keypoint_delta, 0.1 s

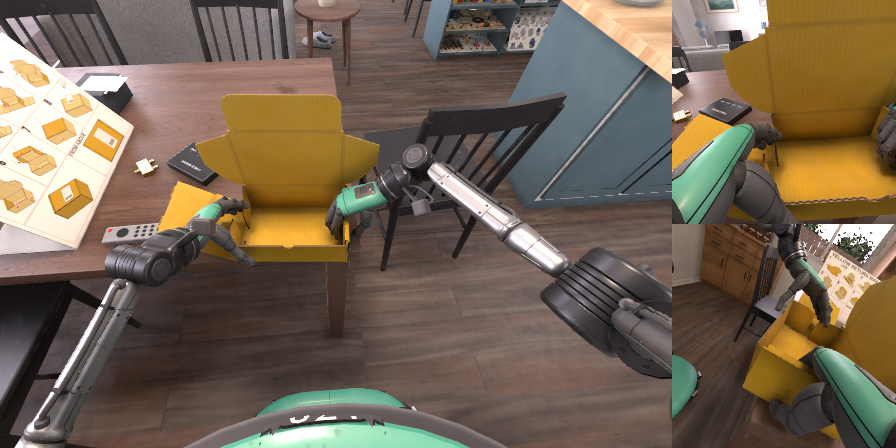R 23 556 359, -19 96 -20, -98 -20 -3, 6, tips 19 36 123, 21 56 124, 4 58 124, -12 59 121, -29 58 109. L -179 514 340, 53 82 23, 25 10 -96, 96, tips 15 18 120, 22 -111 121, 3 -114 122, -12 -112 119, -28 -109 99. Base. Head -4 50. Camera 1324, 0 82 58, 100 -1 0

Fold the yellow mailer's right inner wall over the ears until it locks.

R500521501495497488505499489t497507498i500499500m500501501r500501500l501500500 L500504502504496496505501497t500500500i484491493m512531502r500500500l500500500 B500500500 E500500
